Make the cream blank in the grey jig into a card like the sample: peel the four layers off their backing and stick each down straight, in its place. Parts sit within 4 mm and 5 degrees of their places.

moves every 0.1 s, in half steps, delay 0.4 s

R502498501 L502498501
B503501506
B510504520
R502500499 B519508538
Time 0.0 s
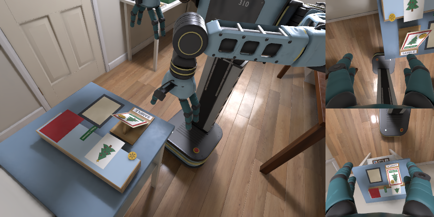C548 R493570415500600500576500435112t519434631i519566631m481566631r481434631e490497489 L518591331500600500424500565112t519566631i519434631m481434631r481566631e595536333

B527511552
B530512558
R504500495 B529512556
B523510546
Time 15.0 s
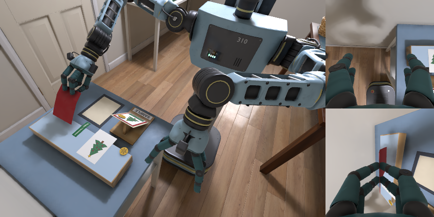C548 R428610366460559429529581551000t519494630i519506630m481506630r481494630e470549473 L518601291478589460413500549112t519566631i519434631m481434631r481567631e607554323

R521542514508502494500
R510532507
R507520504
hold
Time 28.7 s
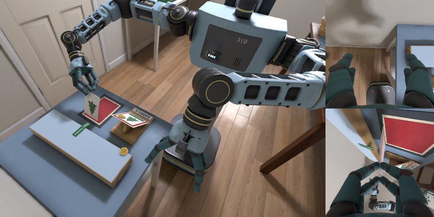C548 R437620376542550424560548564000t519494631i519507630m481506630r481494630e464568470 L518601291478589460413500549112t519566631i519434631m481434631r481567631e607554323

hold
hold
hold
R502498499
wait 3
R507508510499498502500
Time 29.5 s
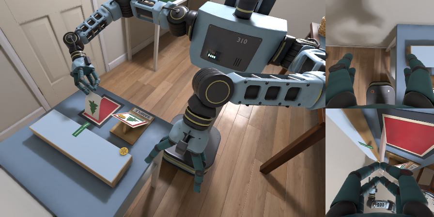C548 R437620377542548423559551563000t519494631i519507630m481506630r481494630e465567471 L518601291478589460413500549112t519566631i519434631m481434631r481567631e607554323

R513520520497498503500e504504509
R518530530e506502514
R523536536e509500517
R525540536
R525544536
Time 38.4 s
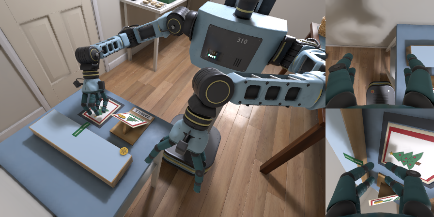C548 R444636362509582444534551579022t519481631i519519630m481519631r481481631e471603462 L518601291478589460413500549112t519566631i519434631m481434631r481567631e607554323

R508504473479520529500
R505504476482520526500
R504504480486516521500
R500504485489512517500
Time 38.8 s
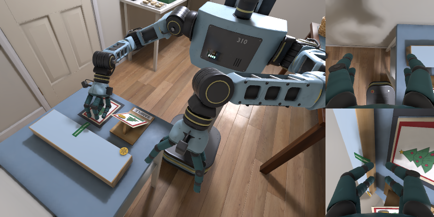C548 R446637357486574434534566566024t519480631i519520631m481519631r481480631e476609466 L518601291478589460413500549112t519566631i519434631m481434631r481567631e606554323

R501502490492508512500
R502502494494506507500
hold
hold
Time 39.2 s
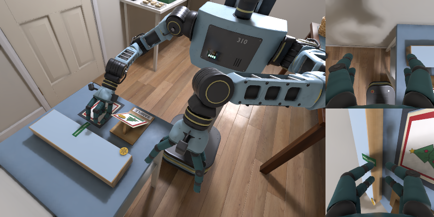C548 R446638352467562429530578555024t519480631i519520631m481520631r481480631e482616465 L518601291478589460413500549112t519566631i519434631m481434631r481567631e606554323

R502498501499500502500
hold
hold
R502498501
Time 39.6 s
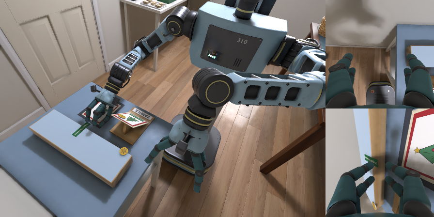C548 R446638350461557428528582550024t519480631i519520631m481520631r481480631e485620464 L518601291478589460413500549112t519566631i519434631m481434631r481567631e606554323

R496500491
R491500483
R490500478502500501500
R491500481t500505500i500495500m500495500r500505500
R494498486
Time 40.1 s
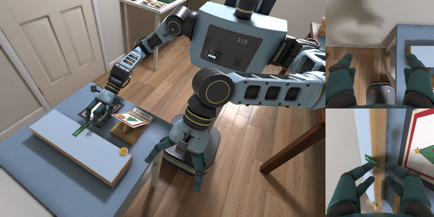C548 R446638350460557428527582550024t519480631i519520631m481520631r481480631e485620464 L518601291478589460413500549112t519566631i519434631m481434631r481567631e606554323

R498498491t500505500i500495500m500495500r500505500
R501496496t500506500i500495500m500495500r500506500
R502494501t500505500i500495500m500495500r500505500
R502494501t500506500i500495500m500495500r500505500
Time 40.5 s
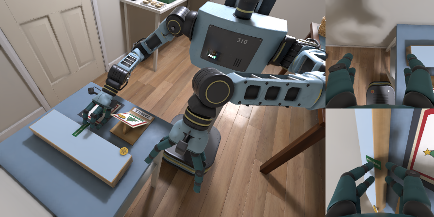C548 R444638347460557428527582550022t519481631i519519631m481519631r481481631e484620460 L518601291478589460413500549112t519566631i519434631m481434631r481567631e606554323

R502494501t500506500i500495500m500495500r500506500
R502494499t500506500i500495500m500495500r500505500
R502494501t500501500i500495500m500495500r500506500
R500494500t500503499i500497499m500498499r500502499
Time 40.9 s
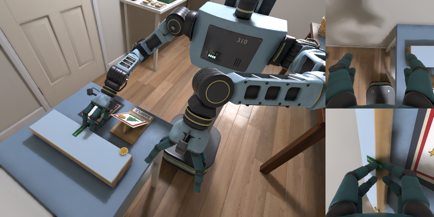C548 R443638346460557428527582550009t519488631i519513631m481513631r481487631e483620458 L518601291478589460413500549112t519566631i519434631m481434631r481567631e606554323

R501494498t500506497i500492496m500494497r500506497
R499488496t500509495i500489494m500489494r500511494
R498480493t500509495i500488494m500488494r500512494
R495464488t500509496
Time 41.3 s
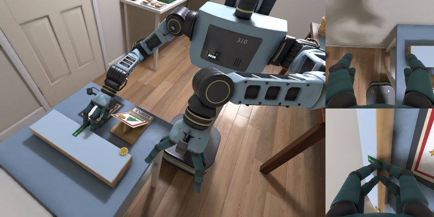C548 R443637346460557428527582550001t519492632i519510632m481508631r481493631e483620458 L518601291478589460413500549112t519566631i519434631m481434631r481567631e606554323

R494450486
R493438481
R491436481500502500500
R494448492501510498500
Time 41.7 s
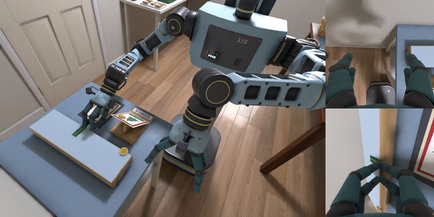C548 R442636345460557428527582550000t519494630i519507630m481506630r481495630e482620457 L518601291478589460413500549112t519566631i519434631m481434631r481567631e606554323

R498464506499520496500
R505480520500530494500
R507486531502538492500
R510492538503544490500e504504487
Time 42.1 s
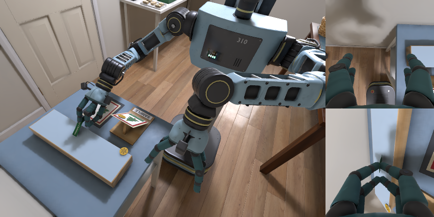C548 R441626342460558429527582551000t519495631i519507630m481506630r481495630e478618453 L518601291478589460413500549112t519566631i519434631m481434631r481567631e606554323

R510496538503546490500e475474499
R510498538503546490500e452448507
R507498540503544490500e447438503
R507500542503544490500e456446495
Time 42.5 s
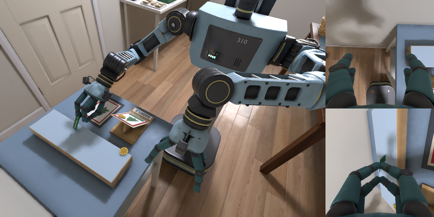C548 R440621344452559436538580546000t519495631i519507630m481506630r481495630e479619449 L518601291478589460413500549112t519566631i519434631m481434631r481567631e606554323

R507500540503546490500e467460484
R507500540503546490500e478474477
R508502538503546490500e486484471
R507502540505544491500e488486471
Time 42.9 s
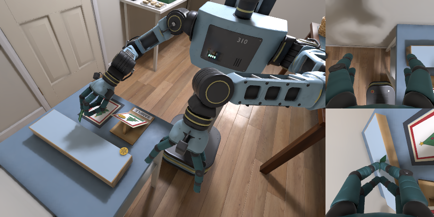C548 R441621351440563452554577534000t519495631i519507630m481506630r481495630e473612450 L518601291478589460413500549112t519566631i519434631m481434631r481567631e606554323

R508504538505544489500e488484471
R508506538503546488500e485480473
R508506538503546488500e485478475
R507506540503546490500e484476477
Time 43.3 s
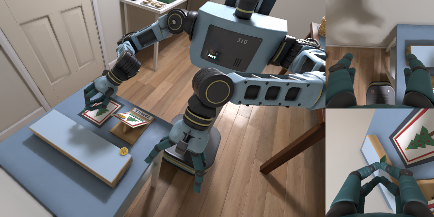C548 R442622359432568471566573518000t519495631i519507630m481506630r481495630e468607447 L518601291478589460413500549112t519566631i519434631m481434631r481567631e606554323

R508506536503544490500e475450480
R508508536503544490500e465420484
R506508537503544488500e465406485
R503510540503546488500e472416490
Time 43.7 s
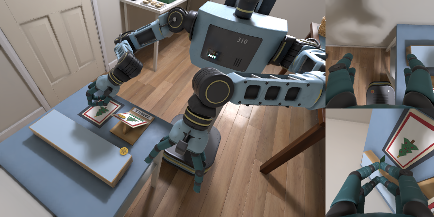C548 R443623366432572491573569500000t519495631i519507630m481506630r481495630e466603443 L518601291478589460413500549112t519566631i519434631m481434631r481567631e606554323

R503512540503546488500e481432488
R504514537503542490500e488452490
R504514530503536490500e493470494
R505518526502524492500e497482497
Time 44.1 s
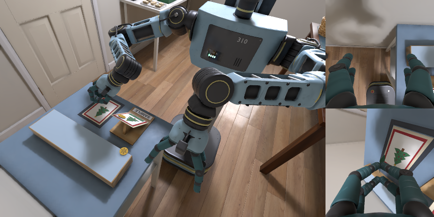C548 R444625372435576510573565481000t519495631i519507630m481506630r481495630e461592440 L518601291478589460413500549112t519566631i519434631m481434631r481567631e606554323

R505522524501514496500
R505522518
R505516512
R503508505
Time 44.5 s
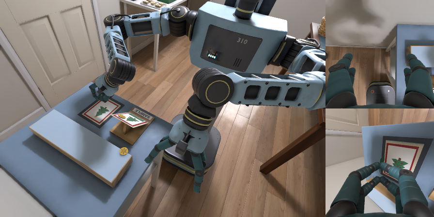C548 R444627379445579527570561463000t519495631i519507630m481506630r481495630e458582439 L518601291478589460413500549112t519566631i519434631m481434631r481567631e607554323

hold
hold
hold
R504510499501498498500
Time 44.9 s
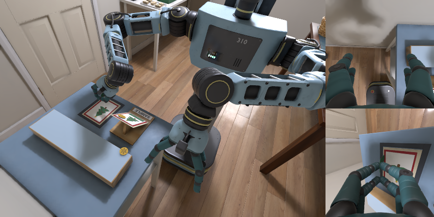C548 R445631383448580531568561459000t519495631i519507630m481506630r481495630e458581440 L518601291478589460413500549112t519566631i519434631m481434631r481567631e607554323

R510522495
R522536488502498499500
R534544483
R534542485
R526536489
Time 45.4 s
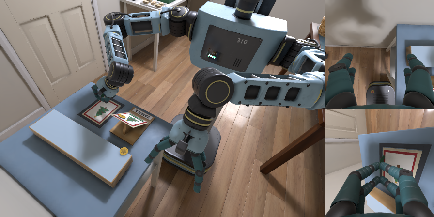C548 R445632383448580531569560460000t519495631i519507630m481506630r481495630e458581441 L518601291478589460413500549112t519566631i519434631m481434631r481567631e607554323

R517530492
R511524497
R509522498
R506518500499500498500t500506497i500492497m500491496r500508496
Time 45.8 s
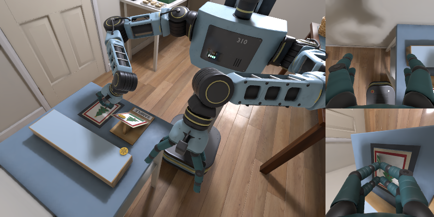C548 R450640380448580532569561461000t519495631i519507630m481506630r481495630e459586436 L518601291478589460413500549112t519566631i519434631m481434631r481567631e607554323

R500510500493500488500t500502499i500497499m500497499r500503499
R494500505486500477500t500499500i500501500m500501500r500499500
R491494508480500469500t500497500i500503500m500503500r500497500
R490494507479500467500t500499500i500501500m500501500r500500499
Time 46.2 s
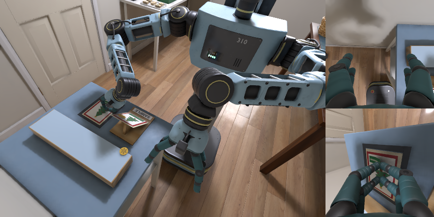C548 R451645379448580531569560461000t519495631i519507630m481506630r481495630e459587434 L518601291478589460413500549112t519566631i519434631m481434631r481567631e606554323

R492496506479500467500t500498500i500502500m500502500r500498500
R492498506479500467500t500494500i500506500m500504500r500494500
R494500505479500467500i500509500m500505500
R494502505479502467500i500510501
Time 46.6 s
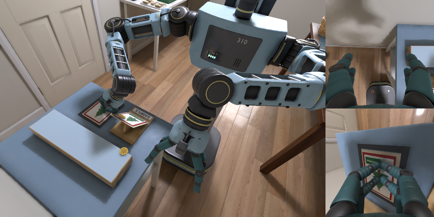C548 R451646380458587526576549457000t519493631i519508630m481508631r481493631e459585439 L518601291478589460413500549112t519566631i519434631m481434631r481567631e606554323

R496502505479502467500t500498500i500508501m500503500
R496502505479500467500i500506501
R497502503479500467500i500503501r500499500
R499502504480500467500t500497500i500504501m500503500r500496500
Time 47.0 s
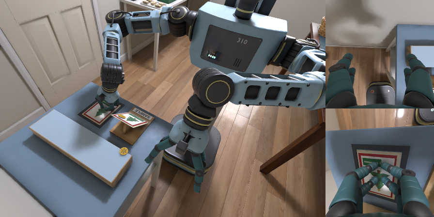C548 R450646380477596514584527452008t519488631i519512630m481511631r481489630e458581448 L518601291478589460413500549112t519566631i519434631m481434631r481567631e607554323

R502502501
R504502499493500490500t500493501i500505501m500505501r500495501
R507500496t500493501i500505500m500504500
R509500496t500489501i500506500m500506500r500493501
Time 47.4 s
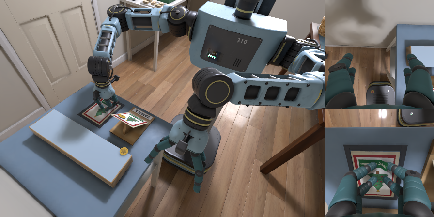C548 R449647380498600502587503450018t519486631i519520631m481514631r481487630e459578454 L518601291478589460413500549112t519566631i519434631m481434631r481567631e607554323

R509502496t500490501i500500499r500493500
R509502498t500489501i500500499m500506500r500491500
R509502498t500490501m500504500r500492500
R509502498r500496500
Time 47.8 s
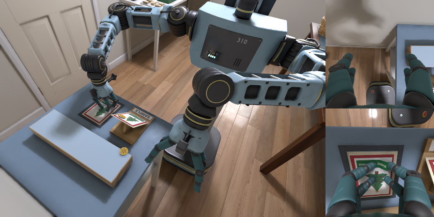C548 R450647380508600495586491450024t519483630i519523632m481518631r481482631e459577456 L518601291478589460413500549112t519566631i519434631m481434631r481567631e607554323

R509494496t500493501
R514486494r500501500
R527488487t500497501r500502500
R537494480t500504500
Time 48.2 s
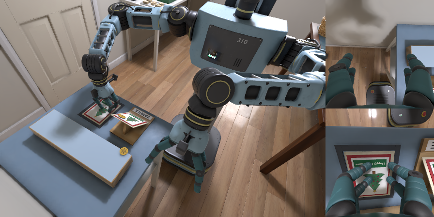C548 R451646379508600495586491450034t519475630i519525631m481524631r481474631e459577456 L518601291478589460413500549112t519566631i519434631m481434631r481567631e606554323

R534506483t500506500
R520512489
hold
Rt500502499
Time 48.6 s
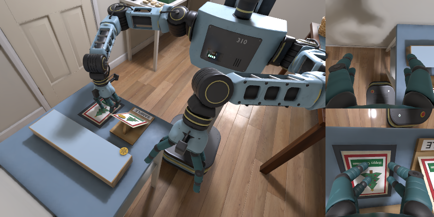C548 R453645378508600496586491450041t519468631i519525631m481525631r481473631e459577455 L518601291478589460413500549112t519566631i519434631m481434631r481567631e606554323

R499496504502500501500t500502500
R491490508501500502500t500502500
R474486517502500507500
R456488529504500509500
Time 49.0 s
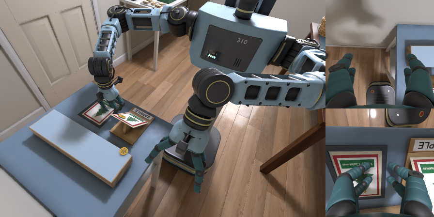C548 R457646376507600496586491450035t519473631i519525631m481525631r481474631e459578453 L518601291478589460413500549112t519566631i519434631m481434631r481567631e607554323

R449498533505500510500t500499500
R454506530506500508500
R469514520504500507500
R484514512
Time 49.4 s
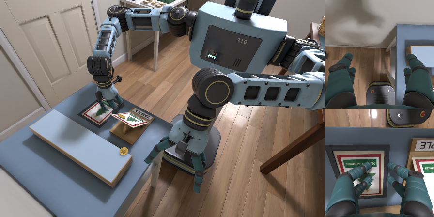C548 R455645377506600497586493450033t519476631i519525631m481525631r481474631e459578454 L518601291478589460413500549112t519566631i519434631m481434631r481567631e607554323

R496510505
R501502502
R502488501
R502472501
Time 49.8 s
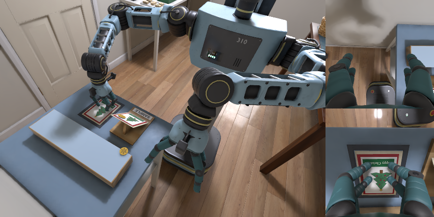C548 R446646382501600500586499450034t519475631i519525631m481525631r481474631e459577456 L518601291478589460413500549112t519566631i519434631m481434631r481567631e607554323

R502446501i500500501
R504430501
R504432501
R502446501
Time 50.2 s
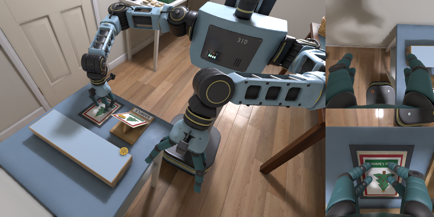C548 R446647382500600500587500450034t519475631i519525631m481525631r481474631e459577456 L518601291478589460413500549112t519566631i519434631m481434631r481567631e607554323

R502468501
hold
hold
hold
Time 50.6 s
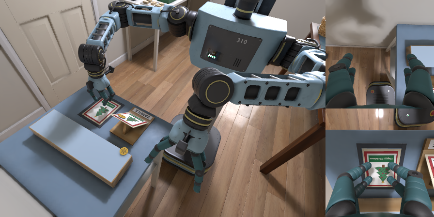C548 R446636382500600500587500450034t519475631i519525631m481525631r481474631e460574458 L518601291478589460413500549112t519566631i519434631m481434631r481567631e607554323

hold
Rt500494502i500506502m500506502r500495502
Rt500481503i500519503m500519503r500481503
Rt500472502i500533501m500532502r500468502
Rt500467498i500535498m500535498r500465498
Rt500476497
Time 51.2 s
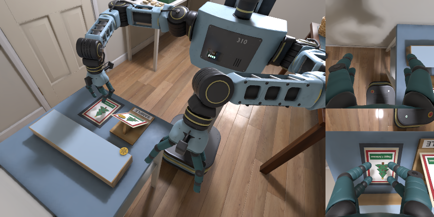C548 R446633382500600500587500450034t519475631i519525631m481525631r481474631e460574458 L518601291478589460413500549112t519566631i519434631m481434631r481567631e607554323

Ri500514497m500514497
hold
hold
R507492492500494500500t500506500i500495500m500494500r500506500
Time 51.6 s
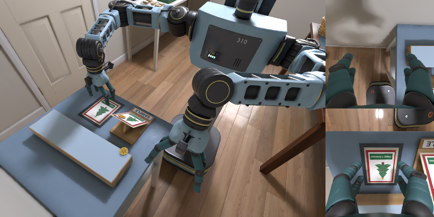C548 R446633382500600500587500450089t519447634i519552634m481552634r481448634e460574458 L518601291478589460413500549112t519566631i519434631m481434631r481567631e607554323

R514484481500486500500t500512500i500488500m500488500r500512500
R523476465500476500500m500488500r500512500
R529472450500470500500t500510499i500490499m500489499r500511499
R537470438500464500500t500511500i500490500m500489500r500511500e489516436
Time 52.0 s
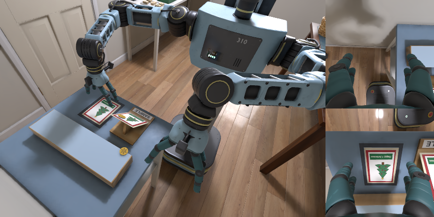C548 R446633382500600500587500450112t519434631i519566631m481566631r481435631e460574458 L518601291478589460413500549112t519566631i519434631m481434631r481567631e607554323

R542470429500458500500t500511497i500489499m500489496r500511495e491516431
R545472426500456500500t500512489i500489492m500488489r500512488e494516421
R547476424500454500500t500515484i500488488m500485485r500517483e498516416
R546480422498456499500t500514484i500484482m500485484r500515484
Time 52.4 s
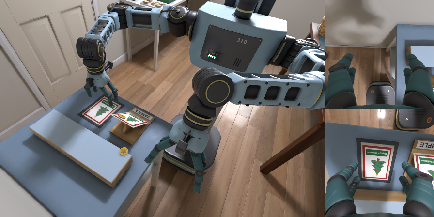C548 R449629377500600500592500461092t519446631i519554632m481553631r481447631e459576453 L518601291478589460413500549112t519566631i519434631m481434631r481567631e607554323

R546482422498456501500t500511488i500486485m500488487r500511488
R548486422498456501500t500508493i500490489m500491491r500508492
R548488422498454501500t500503497i500493493m500497496r500502497
R548492422500454500500t500503498i500498497m500497497r500503498
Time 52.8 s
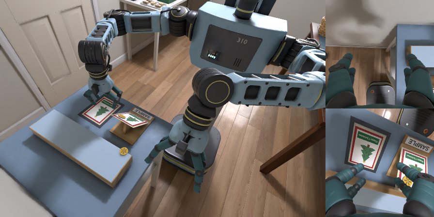C548 R456625364501600501599500486062t519463622i519541626m481538623r481463622e457579440 L518601291478589460413500549112t519566631i519434631m481434631r481567631e607554323

R548494422500454500500t500499500i500501500m500500499r500501500
R548498422498456499500t500502499i500498499m500497498r500504498
R548504422498456501500t500501500i500499500m500499500r500500499
R548510422498456501500t500502499i500496498m500497499r500502499
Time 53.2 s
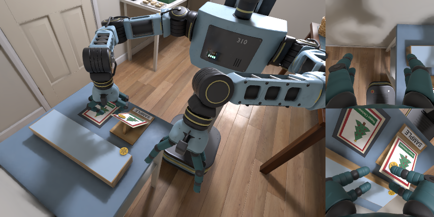C548 R464622350500600500599500514035t519475610i519526611m481526610r481475610e459580425 L518601291478589460413500549112t519566631i519434631m481434631r481567631e607554323

R545516424498454501500t500501500i500499499m500500501r500500501
R544526428498454501500t500500501
R541536433498456501500t500499500
R532546447498460501500
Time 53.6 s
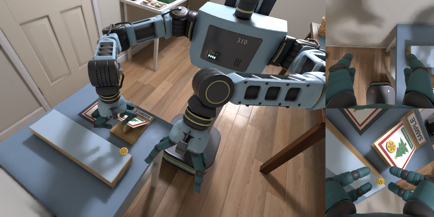C548 R472622336501600501591499541032t519476609i519525610m481524609r481477609e464581410 L518601291478589460413500549112t519566631i519434631m481434631r481567631e606554323

R524550461498466499500
R515546477498474499500
R507538490498480501500r500500499
R503526497498488501500
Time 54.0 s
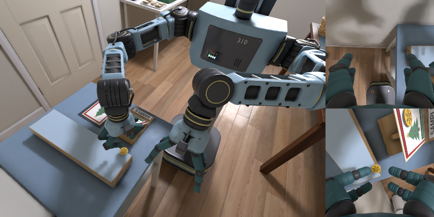C548 R479626322500600501576499565031t519477609i519523609m481524609r481477609e472581398 L518601291478589460413500549112t519566631i519434631m481434631r481567631e607554323

R504516501498492501500
hold
R501502502
hold
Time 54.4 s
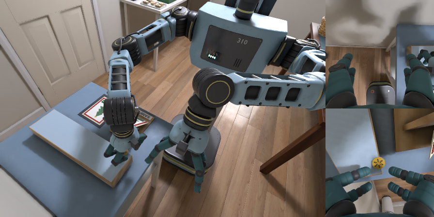C548 R482635316500600501562499578032t519476609i519524609m481524610r481477609e476584393 L518601291478589460413500549112t519566631i519434631m481434631r481567631e607554323

hold
hold
hold
hold
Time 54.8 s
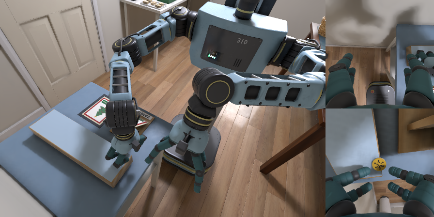C548 R483637316500600500560500580032t519476609i519524609m481524610r481477609e476584393 L518601291478589460413500549112t519566631i519434631m481434631r481567631e607554323

R501498502
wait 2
R501508502
R501518502
R501522502
R501520502
R501514502
R501508502
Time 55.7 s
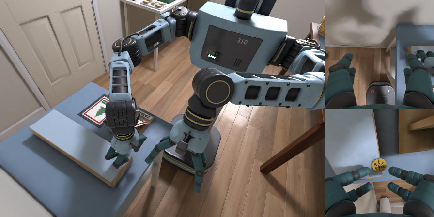C548 R482637317500600500560500580032t519476609i519524609m481524610r481477609e476584393 L518601291478589460413500549112t519566631i519434631m481434631r481567631e607554323

hold
Rt500500501r500499501
Rt500505501i500495501m500495500r500504501
hold
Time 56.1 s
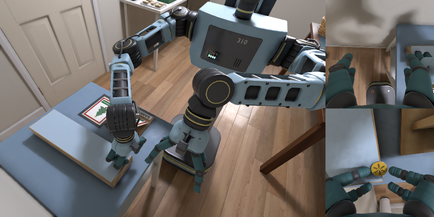C548 R482641317500600500560500580031t519476608i519524609m481524610r481477609e476586393 L518601291478589460413500549112t519566631i519434631m481434631r481567631e607554323

Rm500495499r500505500
Rt500503501m500495500r500505501
Rt500499500i500500499m500495499r500505500
Rm500495500r500505500
Rm500495500r500505500
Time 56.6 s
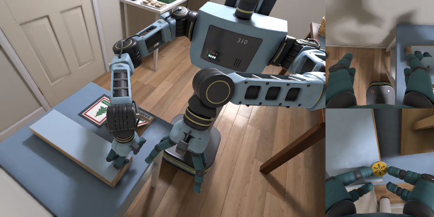C548 R482641316500600500560500580024t519480609i519520609m481520609r481480609e476586393 L518601291478589460413500549112t519566631i519434631m481434631r481567631e607554323

Rm500495500r500505500
Rm500495500r500505501
Rm500495500r500504500
Rm500495500r500505500
